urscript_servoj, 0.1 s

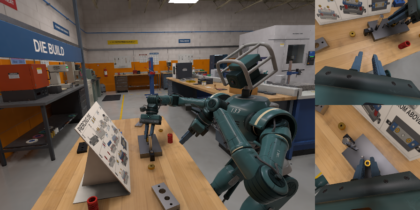R joints 95 34 -82 90 -84 71 -3, 545 -59 67, 24 44 -87, 87 -50 -1, 17. L joints 73 45 -43 135 -107 98 47, 408 121 117, 56 -33 -76, -51 -86 -1, 29. Torso joints 266. Base. Camera 630 804 445, -16 -96 -23, -98 17 -4
servoj([1.6595, 0.5884, -1.4233, 1.5676, -1.4590, 1.2464, -0.0569]) # right
rq_move(216) # right
servoj([1.2685, 0.7789, -0.7424, 2.3560, -1.8736, 1.7186, 0.8151]) # left
rq_move(188) # left
set_torso([0.266])
set_base([0.000, 0.000, 0.0000])

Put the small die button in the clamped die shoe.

servoj([1.6526, 0.5925, -1.4277, 1.5738, -1.4648, 1.2425, -0.0560]) # right
rq_move(254) # right
set_base([0.000, 0.000, 0.0006])
